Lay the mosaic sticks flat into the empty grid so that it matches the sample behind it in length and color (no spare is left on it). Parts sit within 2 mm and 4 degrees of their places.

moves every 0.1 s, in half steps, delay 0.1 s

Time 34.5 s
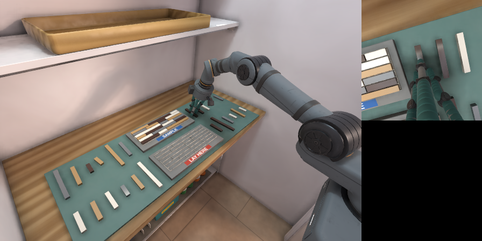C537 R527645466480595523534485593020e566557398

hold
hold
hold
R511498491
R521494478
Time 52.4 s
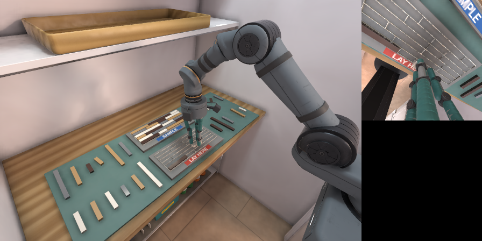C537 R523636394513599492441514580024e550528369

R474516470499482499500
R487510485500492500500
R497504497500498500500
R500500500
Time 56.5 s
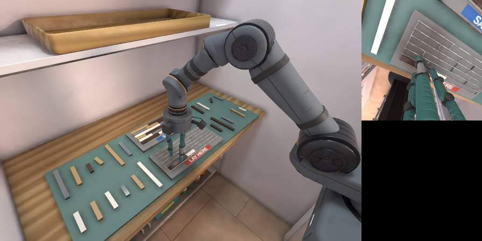C537 R504636376503600495459506591038e540526355

R445500456501536501500
R445500456501536501500
R448500456500538500500
R446500455500538500500
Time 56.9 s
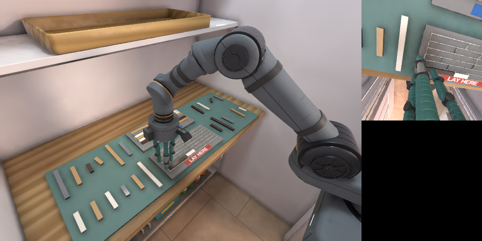C537 R492636366501600495486505599038e534529348

R446500455501536501500
R445500456501536501500
R446502458501538501500
R448502456501538501500
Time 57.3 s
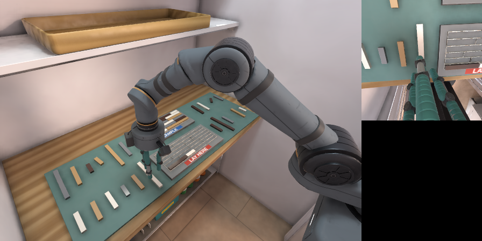C537 R480636356500600495515504599038e527533340

R446500455500536500500
R446500455500536500500
R445504456501536501500
R445504456501536501500
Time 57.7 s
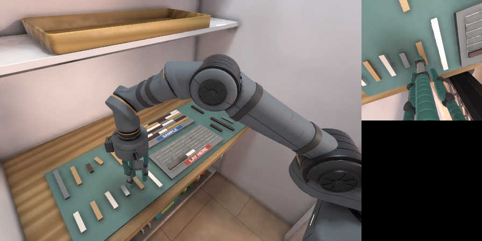C537 R468636346499600496542504590038e520540333

R446504455501536501500
R446506458501536501500
R459512467501528501500
R473514480500518500500
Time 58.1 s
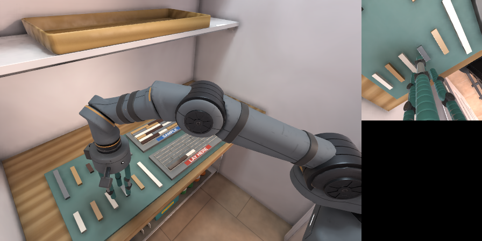C537 R456637336498600497566503575038e514552325

R486508492499508501500
hold
hold
hold
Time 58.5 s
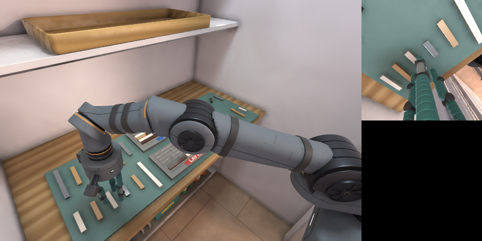C537 R453639334498600497572504569038e512558324

R499500499
hold
R497510500501500501500
R494528503503500503500
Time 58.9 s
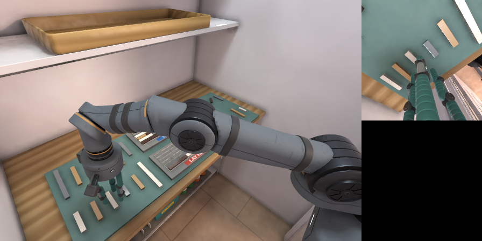C537 R453639333497600497572504569038e512558324

R494536503503502503500
R496526504
R499512501501500501481
R499504499
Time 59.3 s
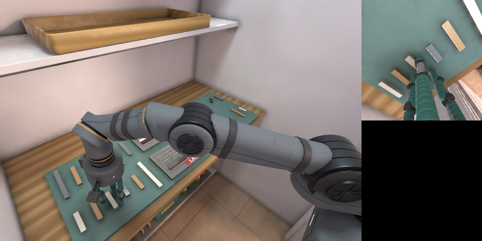C537 R452645334496600499573504569038e511560323

hold
hold
hold
hold
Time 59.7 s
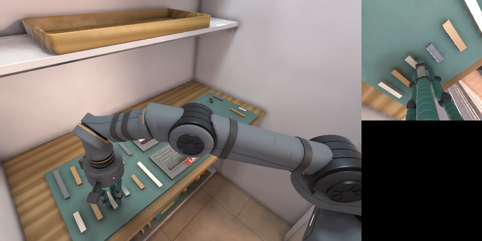C537 R452646334496600499572504569025e511560323

R500500500500500500494
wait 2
R500490500
R501478501500498500500
R509462508499492499500
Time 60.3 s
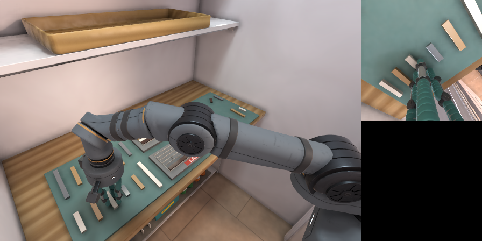C537 R452644334496600499572504569024e511560323

R517454516497484500500
R529460527497474500500
R538476533497466500500
R541488536496464502500
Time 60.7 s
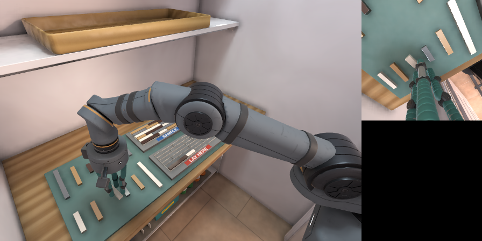C537 R456636338495600497561505579024e514550326

R542494534494462500500
R541496536496462499500
R541498536496464499500
R542498537496464499500
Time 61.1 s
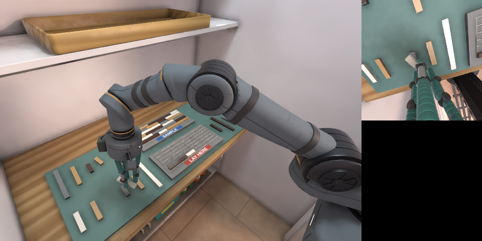C537 R465635346496600493535508593024e520541334

R542498537497462500500
R541500536497462500500
R541500536496464499500
R541500536496464499500
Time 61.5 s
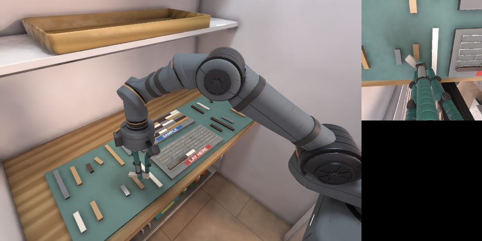C537 R474634354498600490507510599024e525537341

R541500536496462499500
R541500536497462497500
R541500536497464497500
R542500537497464497500
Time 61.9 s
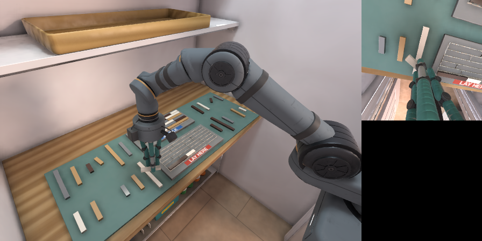C537 R483635362503599488479512597024e529536348

R542502537497462497500
R541504536497462497500
R539504537497464497500
R541506538497464497500
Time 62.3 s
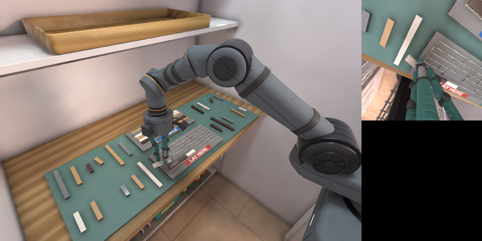C537 R492635370508599487452515587024e532536354

R541508536497464497500
R532512527498472496500
R519514518500482497500
R509510508
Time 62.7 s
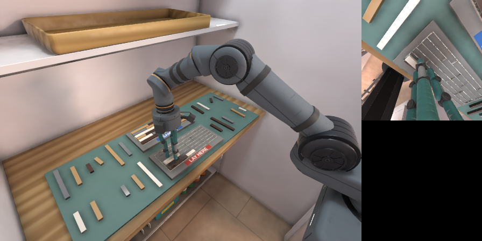C537 R500637377513598488434518573024e535537359

R503504503500496500500
R500500500
hold
R500502500
R501506499
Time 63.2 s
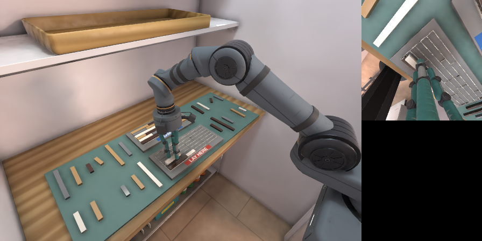C537 R501638378513598488432518571024e535538360

R504512498
R504514498
R501512496
R497508494
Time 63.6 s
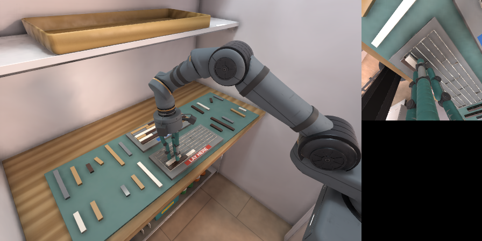C537 R501640378514598488432518571024e534538360

R493504493499500501500
R494502497497500503500
R497502500495502506500
R496502504
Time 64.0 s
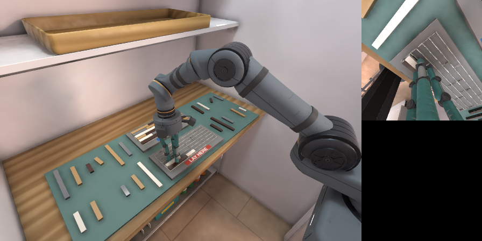C537 R501642377513598487432518571024e534539360

R495500506500500503500
R499500501507500507500
R501500499512500511500
R501500499507500510500
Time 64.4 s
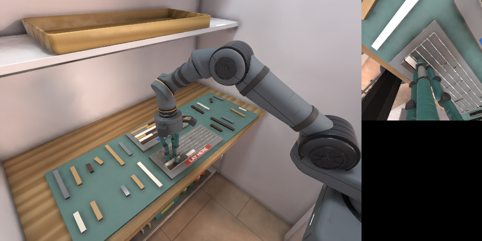C537 R501642378509599488431515571024e536537361

hold
R500500500
hold
R500500500500500500511
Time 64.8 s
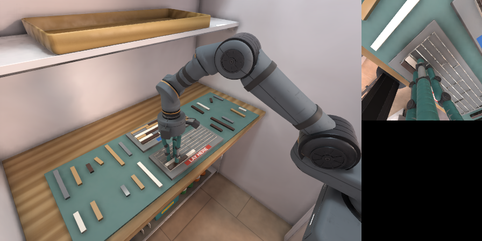C537 R501642377505599491431510572024e537534359

hold
hold
hold
R500498500
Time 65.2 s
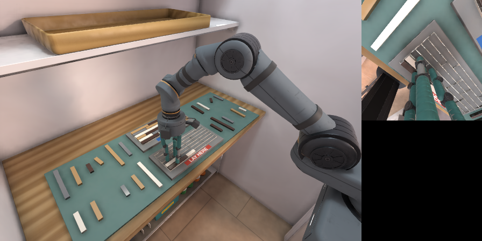C537 R501642377505599491431510572035e537534359

R500490500
R500484500
R500488500
hold
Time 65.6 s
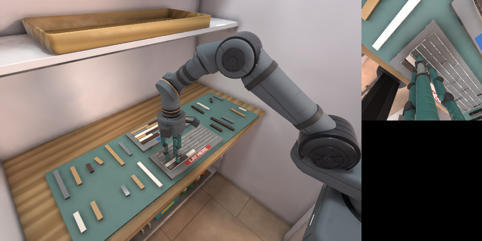C537 R501640377505599491431510572035e538533359

hold
hold
R487490499501506501503
R472480498500516506503
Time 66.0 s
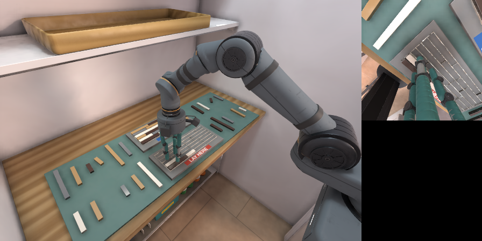C537 R501640377505599491431510572035e538532359

R455482496502524510500
R445490497502532513500
R438496496502534513500
R436498498505534513500
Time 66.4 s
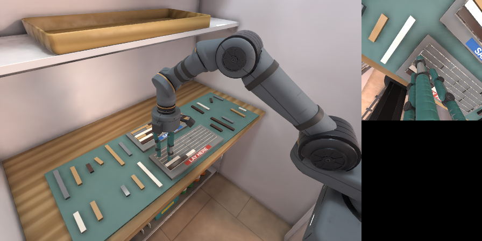C537 R492636377497600492444505583038e537532357

R438498496505534513500
R438500496506534514500
R438500499506534514500
R438500496507534513500
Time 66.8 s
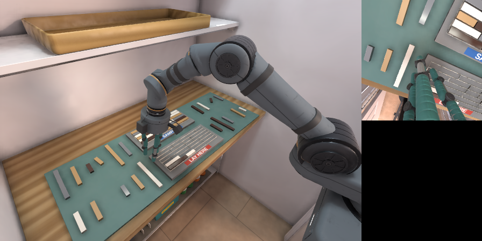C537 R478636376486599497467498595038e533534354

R439500497509534511500
R438502496509534511500
R438502499510534512500
R439504500512534511500
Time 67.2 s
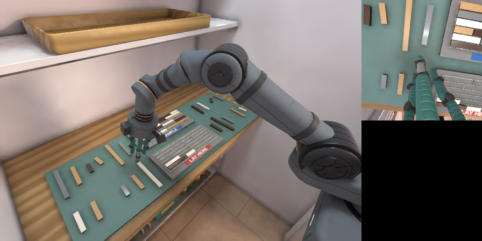C537 R464636375478597507494491599038e527538348

R441504499510534510500
R442506497510532510500
R453512500510524507500
R469514501509518505500
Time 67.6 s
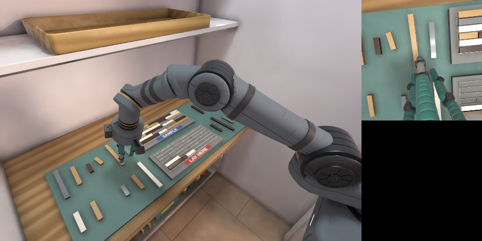C537 R451637375475595520520485597038e520545340

R486510500
hold
hold
R493514507
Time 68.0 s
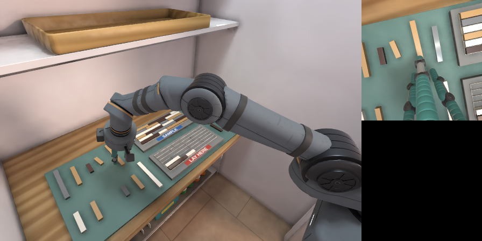C537 R447639375474593525528482594038e518550337

R488528513501500499500
R492528512
R496520504
R499512501
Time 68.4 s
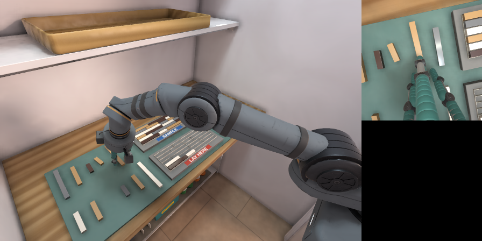C537 R445643377475593526528482594038e516556338

R500508500500500500490
R501504499
R503502497500500500475
R503502494
